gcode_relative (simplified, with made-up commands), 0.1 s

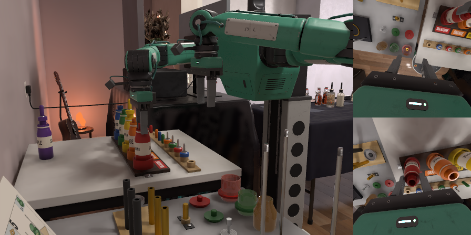R 600 221 138, -1 0 -100, 0 -100 0, 40. L 451 371 237, 0 0 -100, 0 -100 0, 58. Base. Camera 824 1175 368, -33 -92 -20, -94 34 -1

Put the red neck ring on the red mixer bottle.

T1 G91 G1 X0.0 Y0.0 Z0.0 A0.0 B0.0 C0.0 S53.0
